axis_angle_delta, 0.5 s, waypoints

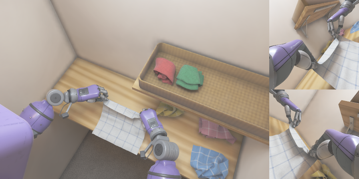R 528 -64 911, 36 37 -86, 60 62 51, 0, tips 17 44 124, 22 54 127, 5 46 124, -12 47 122. L 530 136 911, 35 -37 -86, -59 62 -51, 0, tips 12 -41 125, 17 -52 126, 3 -50 125, -13 -47 122. Base. Camera 232 -213 1748, 42 26 -87, 44 -90 -5

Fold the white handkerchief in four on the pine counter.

right position: -0.2 -0.1 -0.9; rotation: -0.28 0.31 0.91 1.6; gripper: 0.1; thumb: 0.5 4.1 -2.8; index: -0.4 -3.1 -1.7; middle: 0.0 -1.0 -0.6; ring: 0.0 0.0 0.0
left position: -0.5 0.0 -0.9; rotation: 0.33 0.27 0.90 1.7; thumb: 0.5 -2.6 -1.0; index: 0.2 1.6 -0.6; middle: 0.1 0.6 -0.3; ring: 0.0 -0.1 0.0
base: 0.0 0.0 0.0
